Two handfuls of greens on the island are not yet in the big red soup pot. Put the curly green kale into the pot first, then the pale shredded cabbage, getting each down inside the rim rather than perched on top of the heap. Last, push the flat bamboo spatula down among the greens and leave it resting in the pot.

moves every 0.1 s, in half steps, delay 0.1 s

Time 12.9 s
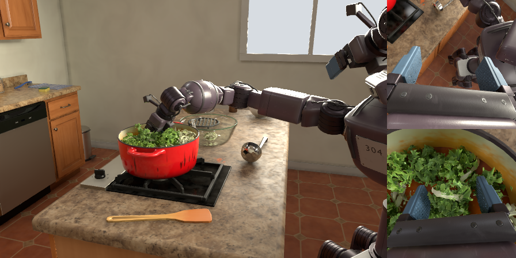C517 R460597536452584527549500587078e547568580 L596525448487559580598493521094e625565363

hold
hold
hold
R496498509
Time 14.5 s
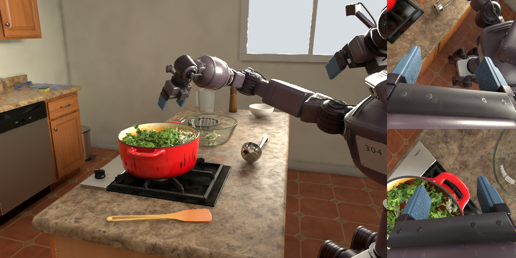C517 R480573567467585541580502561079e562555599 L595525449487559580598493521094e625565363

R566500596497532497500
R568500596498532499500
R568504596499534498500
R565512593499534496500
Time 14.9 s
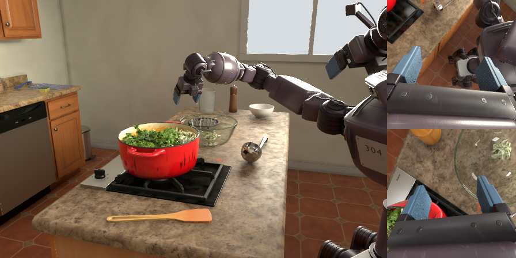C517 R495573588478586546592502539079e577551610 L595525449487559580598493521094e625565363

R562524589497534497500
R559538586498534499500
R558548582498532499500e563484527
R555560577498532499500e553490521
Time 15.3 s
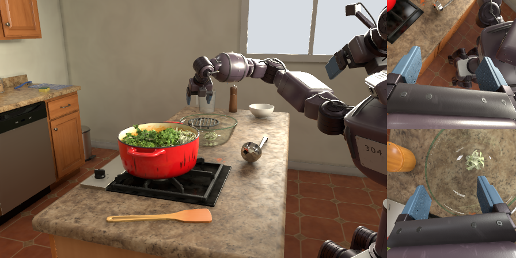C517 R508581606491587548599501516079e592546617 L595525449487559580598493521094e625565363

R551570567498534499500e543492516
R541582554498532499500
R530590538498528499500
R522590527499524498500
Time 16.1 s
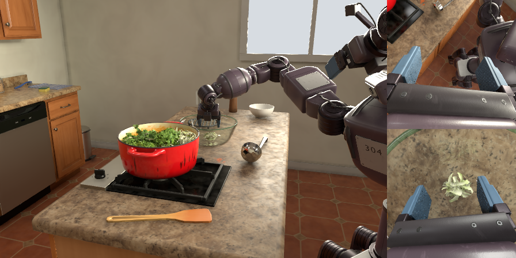C517 R519612621508588547599500483079e595545618 L595525449487559580598493521094e625565363

hold
hold
hold
hold
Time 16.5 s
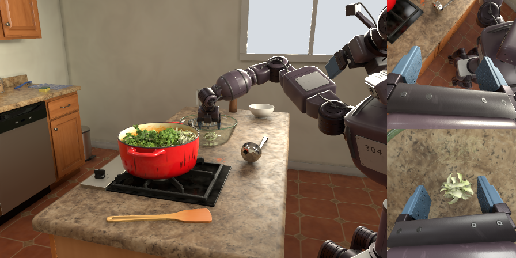C517 R519613620508588547599500484079e595545618 L595525449487559580598493521094e625565363

R502512499498504501500
R504526501498510501500e494510502
R506540500498514501500
R506546500498516501500
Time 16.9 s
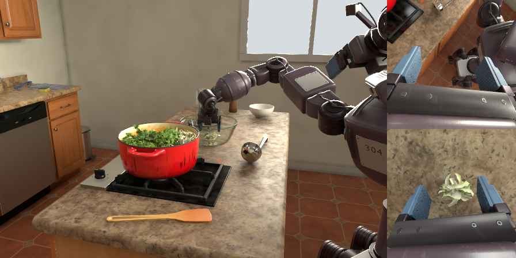C517 R519618620510589545597500478079e594547618 L595525449487559580598493521094e625565363

R506542500498512501500
R502534499
R500526500500502500500
R500518500500502500464
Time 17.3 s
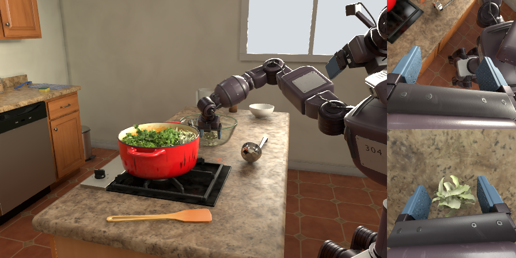C517 R520626621513589544596500472079e591548617 L595525449487559580598493521094e625565363

hold
hold
hold
hold
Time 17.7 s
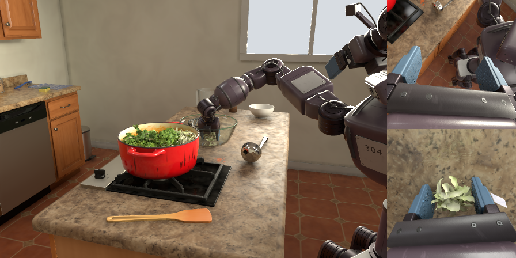C517 R520626620513589544596500472063e590548617 L595525449487559580598493521094e625565363

hold
R500504500
hold
hold
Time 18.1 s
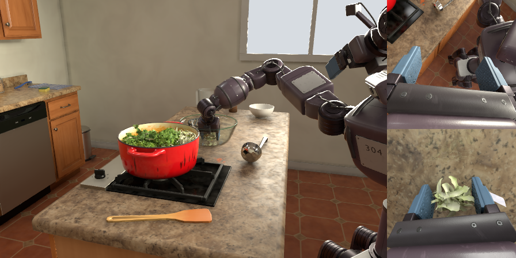C517 R520626620513589544596500472064e590548617 L595525449487559580598493521094e625565363

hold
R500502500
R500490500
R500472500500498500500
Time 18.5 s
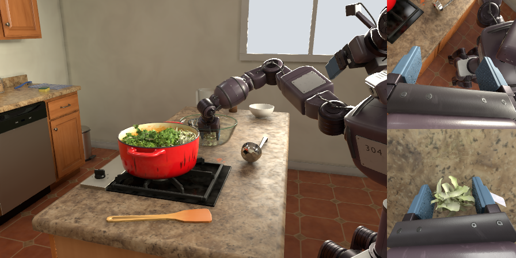C517 R520626620513589544596500472064e591548617 L595525449487559580598493521094e625565363

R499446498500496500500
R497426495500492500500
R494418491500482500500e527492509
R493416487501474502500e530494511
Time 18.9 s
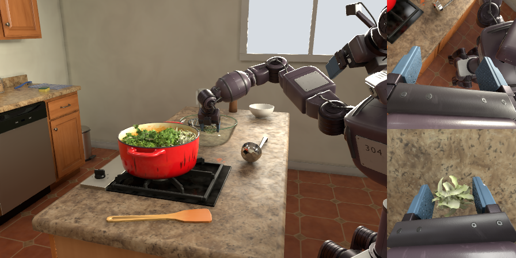C517 R520612619509589544598500479066e596545619 L595525449487559580598493521094e625565363

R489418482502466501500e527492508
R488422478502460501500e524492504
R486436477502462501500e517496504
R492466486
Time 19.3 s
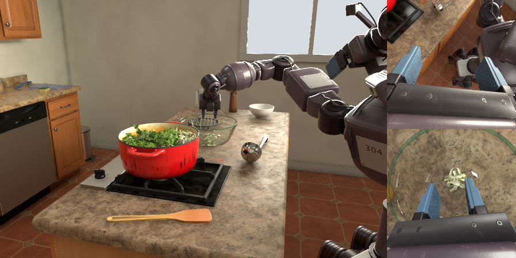C517 R517595615496588546600502506043e601544620 L595525449487559580597493521094e625565363

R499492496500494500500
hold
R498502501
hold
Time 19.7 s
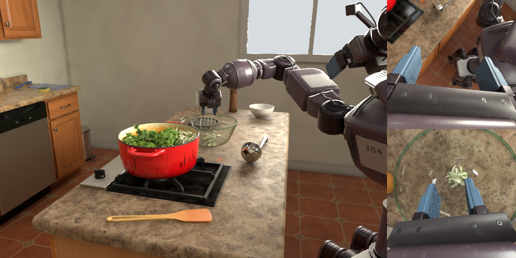C517 R517594614495588546600502508043e601544620 L595525449487559580598493521094e625565363

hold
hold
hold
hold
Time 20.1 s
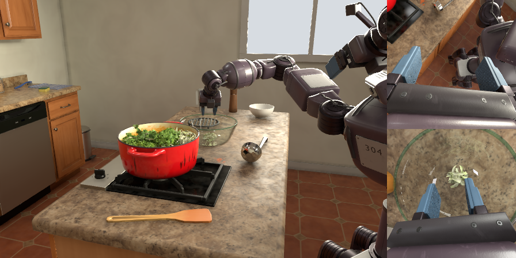C517 R517594615495588546600502508043e601544620 L595525449487559580598493521094e625565363

hold
R501510502500502500515
R503522505500506500529
R504542509499512498500
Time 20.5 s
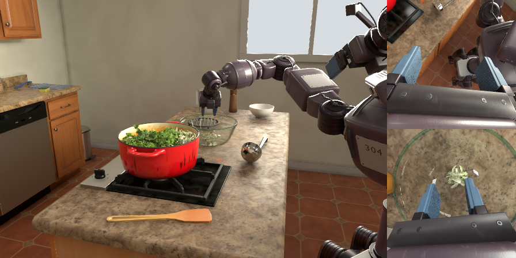C517 R517596615496588546600502506047e601544620 L595525449487559580598493521094e625565363

R504558514499516498533
R504564514498516499500
R505560513498516499500
R504546509499512498500
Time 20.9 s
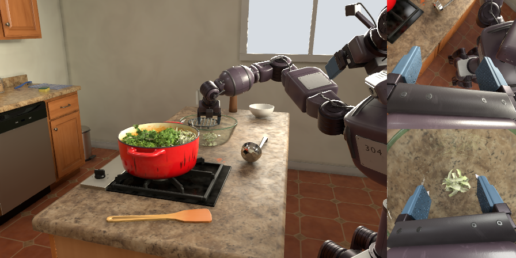C517 R518609618502589545600500494080e597545619 L595525449487559580598493521094e625565363

R504530507500508500500
R501514504
R501502502500502500500
R500500500
